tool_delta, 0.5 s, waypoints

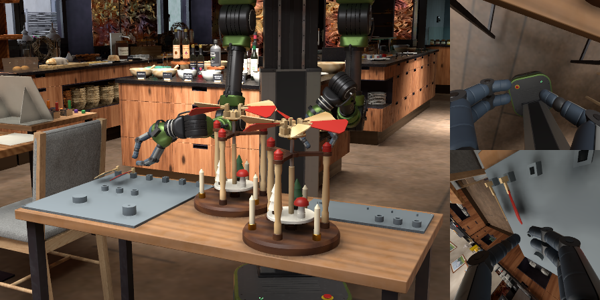R -293 443 1970, -69 72 8, 60 62 -50, 14, tips 0 -16 145, 12 15 146, -12 16 147. L 309 430 2023, -9 99 -14, -96 -4 29, 40, tips 0 29 129, 12 -28 131, -12 -28 130. Base. Camera 539, 0 21 98, 100 1 0

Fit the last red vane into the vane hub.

R516495563526536477499t500501500i500500500m500500501 L500500500500500500501t500500500i500500500m500500500 B500500500
